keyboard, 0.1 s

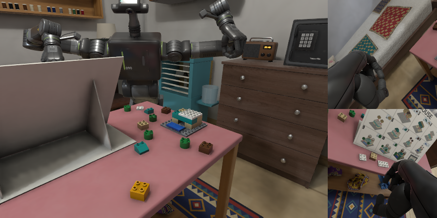R -427 168 773, 0 100 0, 42 0 -91, 14, tips 17 26 107, 17 68 108, 6 43 74, -10 40 66, -21 39 60. L 268 84 779, 0 100 0, -47 0 88, 0, tips 17 -39 105, 20 -55 107, 7 -44 73, -10 -40 65, -22 -39 58. Base. Camera 317, 0 36 93, 100 0 0

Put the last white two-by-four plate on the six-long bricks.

R> f1 s2 x1 L> thumb 1 -8 -4 index 1 8 -4
